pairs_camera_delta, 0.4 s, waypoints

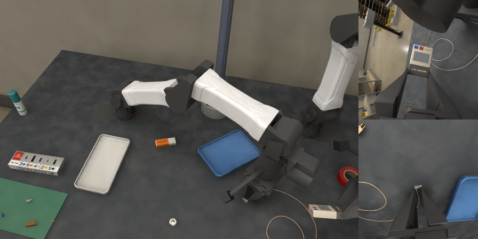R 185 205 815, 2 58 81, -69 -59 43, 16. L 352 195 662, -54 83 10, 17 -1 99, 45. Camera 757, 0 -67 -75

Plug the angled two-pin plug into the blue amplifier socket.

R: position x=+0 y=+0 z=+0 rotation rx=-0.1 ry=+0.0 rz=-0.1 grip=-8 | L: position x=+0 y=+0 z=+0 rotation rx=-0.1 ry=+0.1 rz=+0.0 grip=-10
